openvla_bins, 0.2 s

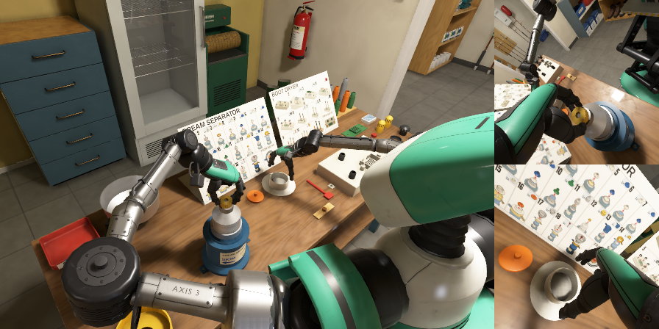R 135 23 1195, -6 77 64, -66 -51 56, 96, tips 15 -9 124, 24 102 125, 7 102 125, -10 40 66, -22 39 59. L -59 96 812, -7 76 64, -95 15 -27, 27, tips 15 -27 124, 24 -69 125, 6 -69 125, -10 -42 56, -22 -42 51. Camera 1586, 6 -77 -64

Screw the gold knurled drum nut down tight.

128 128 128 128 128 128 253 128 128 128 128 128 128 128 128 128 128 128 128 128 128 128 128 129 128 123 192 182 34 128 128 128 128 128 128 128 128 128 128 128 128 128 128 128
